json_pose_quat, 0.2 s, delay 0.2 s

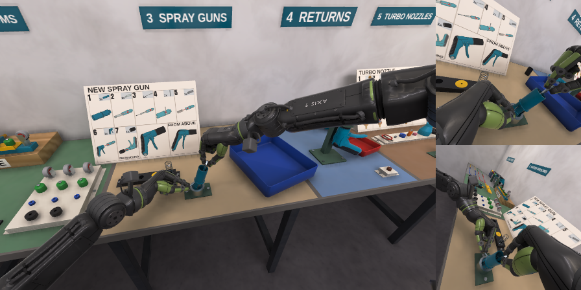R 537 -72 914, 10 29 -95, 52 80 29, 0, tips 15 38 124, 16 55 126, 7 45 63, -10 43 56, -22 41 51. L 532 0 829, 1 -89 -45, -100 0 -2, 0, tips 15 -40 124, 17 -52 126, 6 -44 69, -10 -41 61, -21 -40 55. Base. Head -11 35. Camera 108 -17 1283, 80 -16 -58, -20 -98 0
{"right": {"position": [0.537, -0.072, 0.914], "rotation": [0.007, 0.275, 0.949, 0.152], "gripper": 0.000, "thumb": [0.015, 0.038, 0.124], "index": [0.016, 0.055, 0.126], "middle": [0.007, 0.045, 0.063], "ring": [-0.010, 0.043, 0.056], "little": [-0.022, 0.041, 0.051]}, "left": {"position": [0.532, 0.000, 0.829], "rotation": [0.364, 0.601, -0.604, 0.376], "gripper": 0.000, "thumb": [0.015, -0.040, 0.124], "index": [0.017, -0.052, 0.126], "middle": [0.006, -0.044, 0.069], "ring": [-0.010, -0.041, 0.061], "little": [-0.021, -0.040, 0.055]}, "base": [0.000, 0.000, 0.000], "head": [-0.199, 0.620]}

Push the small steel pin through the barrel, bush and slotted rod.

{"right": {"thumb": [0.016, 0.046, 0.122], "index": [0.018, 0.047, 0.123], "ring": [-0.010, 0.043, 0.055], "little": [-0.021, 0.041, 0.051]}, "left": {"position": [0.532, -0.003, 0.828], "thumb": [0.016, -0.045, 0.123], "index": [0.018, -0.048, 0.124]}}
